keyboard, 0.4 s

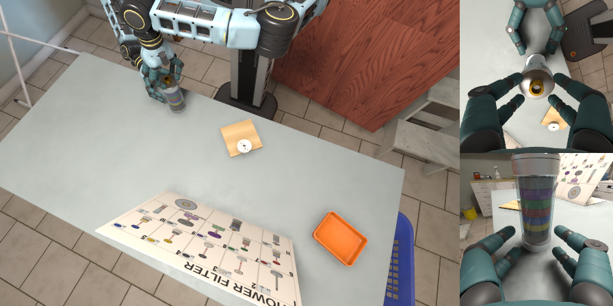R -239 683 525, 65 16 -74, -75 0 -66, 54, tips 19 -37 131, 19 33 131, -19 33 131, -19 -33 131. L -206 562 487, 0 100 0, 77 0 63, 41, tips 19 31 130, 19 -26 130, -19 -26 130, -19 26 130. Base. Camera 725, -1 93 38, 100 1 0

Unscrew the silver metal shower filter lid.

R> d20 f6 s24 z20 L> d1 f11 z21
